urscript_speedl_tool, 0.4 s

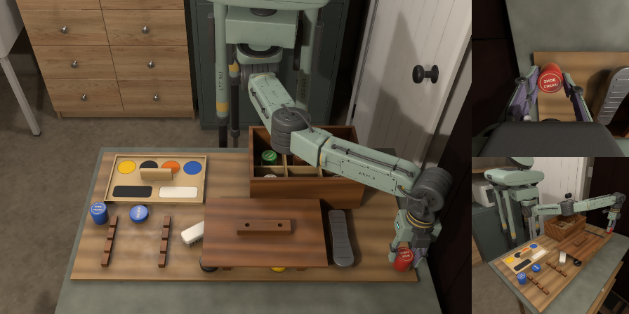R 394 1037 663, 0 100 0, -100 0 1, 42. Base. Camera 1097, -1 72 69, 100 1 0

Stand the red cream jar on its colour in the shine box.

speedl(in_tool([-0.044, 0.042, -0.162, 0.00, 0.00, 0.00]), a=5)
rq_move(185)
set_base([0.000, 0.000, 0.000])
